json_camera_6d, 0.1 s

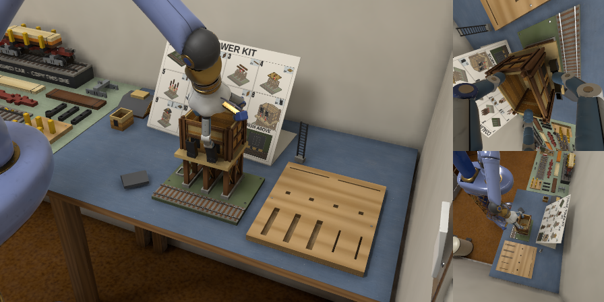R -27 -63 1064, 8 48 87, -94 32 -8, 88, tips 0 -52 147, 45 26 147, -45 26 147. Base. Camera 733, 1 -83 -56
{"arm": {"position": [-0.027, -0.063, 1.064], "rotation": [0.318, 0.818, -0.480, -0.945, 0.317, -0.084], "gripper": 0.088, "thumb": [0.000, -0.052, 0.147], "index": [0.045, 0.026, 0.147], "middle": [-0.045, 0.026, 0.147]}, "base": [0.000, 0.000, 0.000]}

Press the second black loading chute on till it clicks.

{"arm": {"position": [-0.028, -0.059, 1.067], "rotation": [0.318, 0.818, -0.480, -0.944, 0.318, -0.084], "gripper": 0.088, "thumb": [0.000, -0.051, 0.147], "index": [0.046, 0.027, 0.147], "middle": [-0.045, 0.026, 0.147]}, "base": [0.000, 0.000, 0.000]}
